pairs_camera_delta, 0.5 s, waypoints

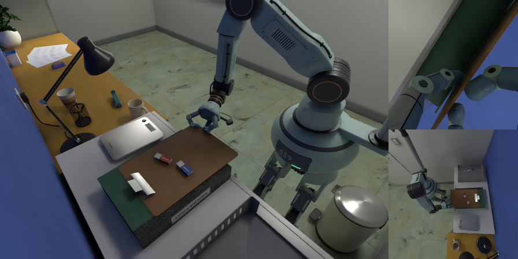R 16 25 859, -43 83 -35, -25 -48 -84, 16, tips 0 7 141, 17 12 108, -16 13 108. Camera 632, -3 -75 -66

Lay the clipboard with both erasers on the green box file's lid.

position x=+1 y=+3 z=+6 rotation rx=+12.9 ry=+1.8 rz=-4.6 grip=+8 thumb thumb_x=+0 thumb_y=+14 thumb_z=-12 index index_x=+0 index_y=-2 index_z=+0 middle middle_x=+0 middle_y=-3 middle_z=+0
